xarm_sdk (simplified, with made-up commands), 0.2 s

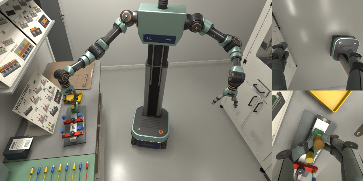R 500 -575 125, -5 4 -100, -75 65 7, 15, tips 0 -17 145, 12 15 145, -12 17 146. L 378 503 138, 0 0 -100, 0 -100 0, 126, tips 0 75 145, 12 -74 147, -12 -74 147. Base. Camera 1345 5 1046, -74 -10 -66, -14 99 1
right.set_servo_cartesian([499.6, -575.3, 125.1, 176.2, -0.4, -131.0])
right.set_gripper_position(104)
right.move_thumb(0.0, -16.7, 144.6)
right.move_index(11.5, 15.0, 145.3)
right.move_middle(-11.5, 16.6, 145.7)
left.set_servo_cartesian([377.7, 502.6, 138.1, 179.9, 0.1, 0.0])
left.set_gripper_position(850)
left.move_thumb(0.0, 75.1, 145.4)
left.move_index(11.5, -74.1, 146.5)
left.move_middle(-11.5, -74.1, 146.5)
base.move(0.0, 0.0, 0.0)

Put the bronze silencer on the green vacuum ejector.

right.set_servo_cartesian([497.8, -576.4, 124.3, 176.2, -0.4, -158.4])
right.set_gripper_position(3)
right.move_thumb(0.0, -8.6, 141.6)
right.move_index(11.5, 9.1, 143.3)
right.move_middle(-11.5, 8.7, 142.7)
left.set_servo_cartesian([377.8, 502.5, 138.2, 180.0, 0.1, 0.0])
base.move(0.0, 0.1, 0.0)
